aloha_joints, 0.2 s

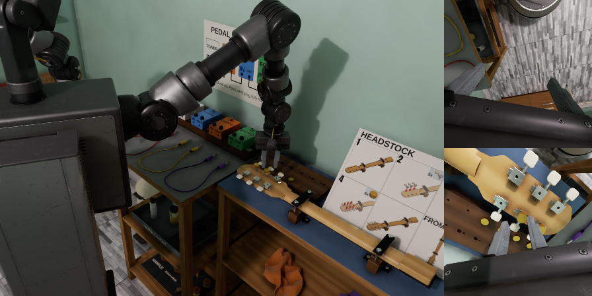R joints -6 126 -64 114 -16 12 119, 185 -663 112, 0 0 -100, 30 96 0, 31. L joints 129 -14 -128 98 -37 32 -156, 454 -51 211, 0 0 -100, 0 100 0, 110. Torso joints 776. Base. Camera -745 -138 829, 79 -30 -53, -33 -94 3
[2.260, -0.248, -2.235, 1.710, -0.646, 0.556, -2.718, 1.00, -0.102, 2.194, -1.112, 1.993, -0.278, 0.213, 2.081, 0.28, 0.776, 0.000, 0.000, 0.000]

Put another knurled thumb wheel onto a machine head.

[2.259, -0.249, -2.236, 1.708, -0.646, 0.557, -2.718, 1.00, -0.172, 2.201, -1.141, 1.920, -0.185, 0.275, 1.585, 0.28, 0.777, 0.000, 0.000, 0.000]
